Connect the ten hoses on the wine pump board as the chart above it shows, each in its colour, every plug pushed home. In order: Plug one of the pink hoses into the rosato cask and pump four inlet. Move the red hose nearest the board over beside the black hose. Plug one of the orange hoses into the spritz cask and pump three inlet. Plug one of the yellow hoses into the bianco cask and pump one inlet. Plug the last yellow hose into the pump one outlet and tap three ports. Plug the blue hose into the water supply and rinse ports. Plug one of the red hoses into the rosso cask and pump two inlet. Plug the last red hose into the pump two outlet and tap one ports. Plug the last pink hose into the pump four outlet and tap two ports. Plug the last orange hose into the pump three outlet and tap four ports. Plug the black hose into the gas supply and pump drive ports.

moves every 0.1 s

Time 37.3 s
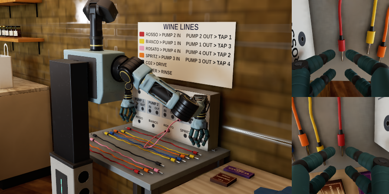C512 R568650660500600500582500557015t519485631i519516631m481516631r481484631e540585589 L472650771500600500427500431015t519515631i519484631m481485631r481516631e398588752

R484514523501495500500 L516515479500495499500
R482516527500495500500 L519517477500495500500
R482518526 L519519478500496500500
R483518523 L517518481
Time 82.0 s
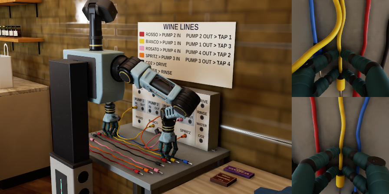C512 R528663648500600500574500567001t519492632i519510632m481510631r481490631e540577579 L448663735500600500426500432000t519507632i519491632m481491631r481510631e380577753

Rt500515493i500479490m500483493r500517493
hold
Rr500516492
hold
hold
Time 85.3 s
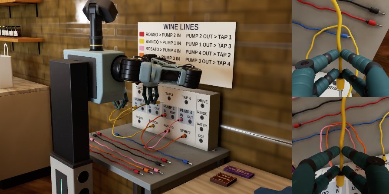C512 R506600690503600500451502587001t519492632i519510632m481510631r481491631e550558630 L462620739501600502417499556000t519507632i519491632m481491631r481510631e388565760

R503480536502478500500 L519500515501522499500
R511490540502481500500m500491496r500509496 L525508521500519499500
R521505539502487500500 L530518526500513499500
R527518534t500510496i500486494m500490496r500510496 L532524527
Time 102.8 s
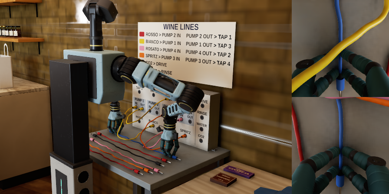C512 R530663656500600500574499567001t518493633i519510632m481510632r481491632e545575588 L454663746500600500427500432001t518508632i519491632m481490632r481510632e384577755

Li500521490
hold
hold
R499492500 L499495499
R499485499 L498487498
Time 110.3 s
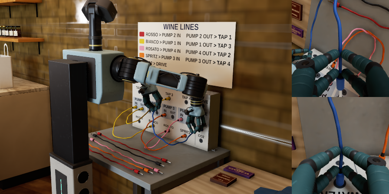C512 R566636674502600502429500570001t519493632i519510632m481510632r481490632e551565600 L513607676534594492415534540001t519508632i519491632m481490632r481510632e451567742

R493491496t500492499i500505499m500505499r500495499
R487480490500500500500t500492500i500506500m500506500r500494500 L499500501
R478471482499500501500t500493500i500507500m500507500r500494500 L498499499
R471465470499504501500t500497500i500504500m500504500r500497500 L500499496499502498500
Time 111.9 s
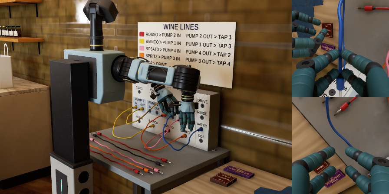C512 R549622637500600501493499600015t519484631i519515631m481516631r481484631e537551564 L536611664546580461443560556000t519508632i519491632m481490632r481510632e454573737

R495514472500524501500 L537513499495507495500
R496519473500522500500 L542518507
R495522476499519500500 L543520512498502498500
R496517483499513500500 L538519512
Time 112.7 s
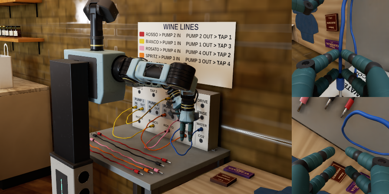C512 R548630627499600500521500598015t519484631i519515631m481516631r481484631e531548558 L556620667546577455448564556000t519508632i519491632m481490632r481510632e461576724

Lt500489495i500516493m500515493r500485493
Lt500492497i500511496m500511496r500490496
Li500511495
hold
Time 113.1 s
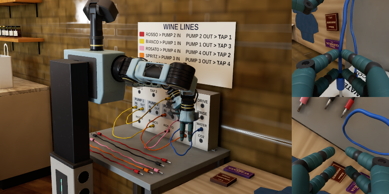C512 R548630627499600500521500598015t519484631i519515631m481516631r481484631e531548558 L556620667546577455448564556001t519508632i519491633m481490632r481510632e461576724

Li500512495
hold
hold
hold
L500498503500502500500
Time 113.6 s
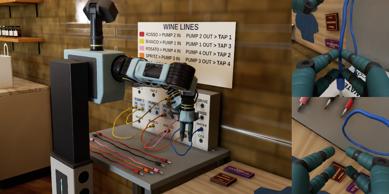C512 R548630627499600500521500598015t519484631i519515631m481516631r481484631e531548558 L556620667546577455448564556001t519508632i519491633m481490632r481510632e461576724

L502497505499504501500
L503497506499505501500
L504498504
L504500504500501500500
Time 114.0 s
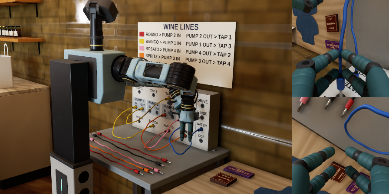C512 R548630627499600500521500598015t519484631i519515631m481516631r481484631e531548558 L558620669543577453450564558001t519508632i519491633m481490632r481510632e462575723

L505501504
L505500505
L505499506
L503499505
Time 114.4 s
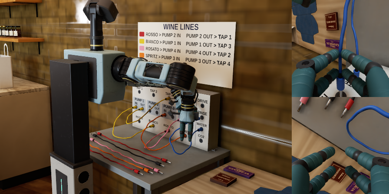C512 R548630627499600500521500598015t519484631i519515631m481516631r481484631e531548558 L560620670543577453450564558001t519508632i519491633m481490632r481510632e463574721

hold
hold
hold
L504500504
L509500508
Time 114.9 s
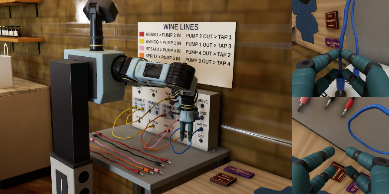C512 R548630627499600500521500598015t519484631i519515631m481516631r481484631e531548558 L560620671543577453450564558001t519508632i519491633m481490632r481510632e463574720

L513501512
L515501514t500490496i500514494m500513495r500487495
L515501515t500489495i500515493m500514493r500486493
L516501516t500488495i500517492m500516493r500484493
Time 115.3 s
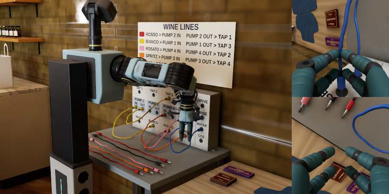C512 R547630626500600500521500598015t519484631i519515631m481516631r481484631e531548558 L563620673542577452450564558001t519508632i519491633m481491632r481511632e466572715

Lt500487494i500519491m500517492r500482492
Lt500486493i500520490m500518491r500480491
Li500521490r500479490
hold
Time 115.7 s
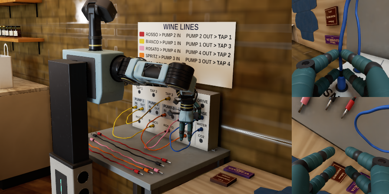C512 R547630627500600500521500598015t519484631i519515631m481516631r481484631e531548558 L565620675543577452450564558000t519507632i519491633m481492632r481511632e467571713

hold
hold
hold
Lm500518491
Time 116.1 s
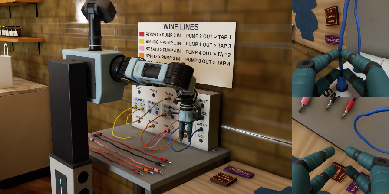C512 R547630627500600500521500598015t519484631i519515631m481516631r481484631e531548558 L565620675543577452450564558000t519507632i519491633m481492632r481511632e467571712

hold
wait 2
L504501505t500488494i500518491m500516492r500481491
L500500502500500499500t500496497i500509495m500507496r500490495
L497497500t500505498i500498498m500496499r500500498
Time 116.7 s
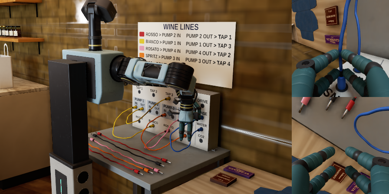C512 R547630627500600500521500598015t519484631i519515631m481516631r481484631e531548558 L565620674543577453450564558001t519508632i519491632m481492632r481511632e467571713

L491493499500500500500t500508499i500493499m500493500r500504499
L480485498501500501500t500508499i500492499m500492499r500504499e490499529
L466477495502500503500t500506500i500494500m500494500r500504499
R496499499500501499500 L450474495505499505500t500502500m500498500r500502500
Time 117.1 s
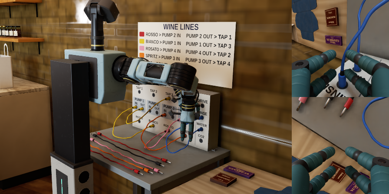C512 R548631628499600500521500598015t519484631i519515631m481516631r481484631e531548558 L563618675543577453449563558014t519516631i519485631m481486631r481515631e464572722

R495500499500502499500 L440475498507496508500t500499500
R495503499500504500500 L436483507508490510500r500499500
R494506500500506500500 L435491518508485510500r500499500
R494508500500508500500 L436497526507481510500
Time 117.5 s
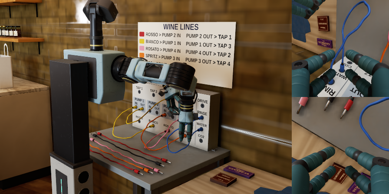C512 R547631627499600500525500597015t519484631i519515631m481516631r481484631e531548558 L542610676540585464439553558015t519516631i519484631m481485631r481516631e456569737

R493508500500508500500 L437500531506479510500
R492508500500509500500 L438502533505478510500
R491508500500508499500 L439503534505478510500e467493529
R492508500500509499500 L440503534504478511500e466492527
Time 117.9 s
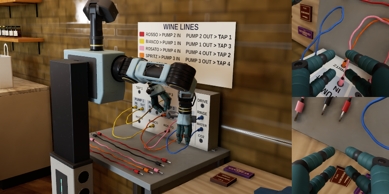C512 R545634627500600500534500594015t519484631i519515631m481516631r481484631e531548558 L522611686538590479421544544015t519515631i519484631m481485631r481515631e444568749

R492508500500508499500 L441503534504477511500
R492508500500508500500 L441503535503477511500
R492508500500508500500 L441504535503477511500
R492507499500509500500 L441505536502477511500
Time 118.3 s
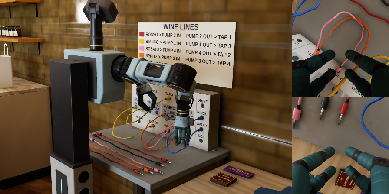C512 R543637627500600500543500590015t519484631i519515631m481516631r481484631e532549559 L503612698532594491408533523015t519515631i519484631m481485631r481515631e431566756

R492506499500509500500 L440507536502477512500
R492506500500509500500 L440509537501477512500
R492505500500508500500 L440512537500477511500
R493504500500508499500 L441516537500478511500e442495509
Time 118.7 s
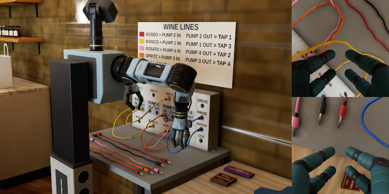C512 R540640627500600500552500585015t519484631i519515631m481516631r481484631e532550559 L484614710522598499402522499015t519515631i519484631m481485631r481515631e415565761

R493502500500508499500 L441520537499478510500e439493504
R493501500500508499500 L442524537499478510500
R493500500500508500500 L442526536498478510500
R493500499500508500500 L442527536498478509500
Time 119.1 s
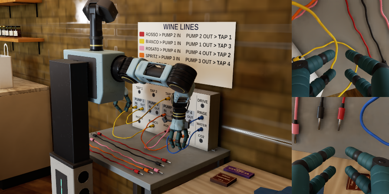C512 R539640627500600500559499580015t519484631i519515631m481516631r481484631e532550559 L465622722512599501404512474015t519515631i519484631m481485631r481515631e394563762

R493500499500508500500 L443527536497479509500
R493500499500508500500 L443527536497479508500
R493499499500508500500 L444527536497479508500
R493500500500508500500 L444527536497479507500
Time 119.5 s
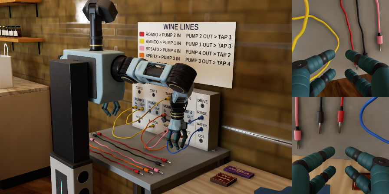C512 R536640627500600500567499575015t519484631i519515631m481516631r481484631e532550559 L447631734503600499413502451015t519515631i519484631m481485631r481515631e374559756

R491502502500508500500 L446528534497480507500
R485509509500507500500 L451532528498483504500
R479517517500505500500 L460536519500486502500
R475522523500503500500 L473535508503492499500
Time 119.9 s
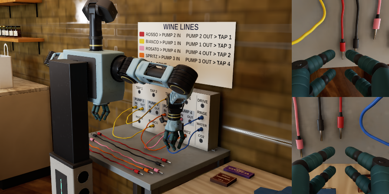C512 R532643629501600500573500569015t519484631i519515631m481516631r481484631e535552562 L430641744498600496424496435015t519515631i519484631m481485631r481515631e363554750

R476523525 L485529500504497497500
R483516518500501500500 L494518496
R490509509 L498509497502500498500
hold
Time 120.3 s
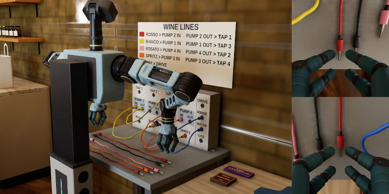C512 R526649636500600500574500568015t519484631i519515631m481516631r481484631e540560569 L427649744500600499426500432015t519515631i519484631m481485631r481515631e362554749

hold
hold
L500499499
hold
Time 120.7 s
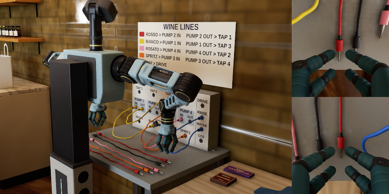C512 R526649636500600500574500568015t519484631i519515631m481516631r481484631e540560569 L427649744500600500427500432015t519515631i519484631m481485631r481515631e362554749

hold
R501500499 L501499499
R501500498
hold
hold
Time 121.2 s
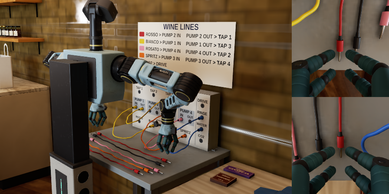C512 R526649636500600500574500568015t519484631i519515631m481516631r481484631e540560569 L427649744500600500426500432015t519515631i519484631m481485631r481515631e362554749

hold
R505504494t500496500i500504500m500504500r500496500 L500506499t500504500i500496500m500496500r500504500
R510509487 L500512499501501500500
R516516481500501500500 L500517499501502501500i500497500
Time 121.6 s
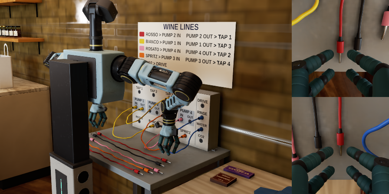C512 R528651634500600500574500568021t519481631i519518631m481519631r481481631e539559568 L427652744500600500426500433021t519519631i519481631m481482631r481518631e363555750

R518520478 L500518499
R515524482 L500519499
R508525489 L501519499
R499522500e507508510 L501517497
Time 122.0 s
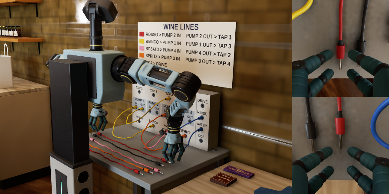C512 R533659629500600500574500567023t519480631i519519631m481520631r481480631e538559566 L428658744499600500425500433023t519519631i519481631m481481631r481519631e366558751

R492516508 L503514495
R487509514 L505511493
R484504516 L507509491
R483501517 L508506489
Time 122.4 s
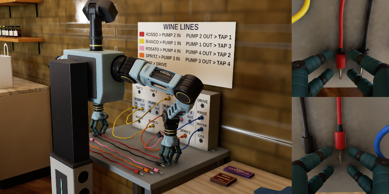C512 R529662633500600500574500567023t519480631i519519631m481520631r481480631e541563571 L430662742499600500425500434023t519519631i519481631m481481631r481519631e368562752

R483500518 L509503488
R483500518 L510501488e511506505
R483500518 L510500488
R483500517 L509500488
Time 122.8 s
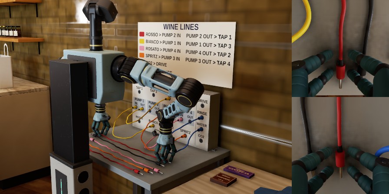C512 R524662639500600500574500567023t519480631i519519631m481520631r481480631e543567577 L433662738499600500425500433023t519519631i519481631m481481631r481519631e372564754

R483500517 L509500488
R483500516 L507500490
R485500515t500504500i500496500m500496500r500504500 L506501491t500496500i500504500m500504500r500496500
R488501513t500503499i500495499m500495499r500505499 L505502493t500498500i500505499m500505499r500495499
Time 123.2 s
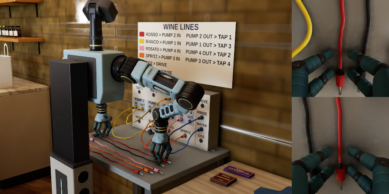C512 R518663645500600500574500567020t519482631i519518631m481518631r481482631e544571582 L436663735499600501425500433020t519518631i519482631m481482631r481518631e374566755

R491502509t500504500i500497500m500496500r500504500 L504502494t500497500i500503500m500503500r500497500
R494502505t500503499i500495499m500495499r500505499 L503501496t500497499i500505498m500506498r500495498
Rt500499500i500501500m500501500r500499500 Lt500501500i500499500m500500501r500501500
Rt500503499i500494498m500494498r500505498 Lt500497499i500506498m500506498r500494498
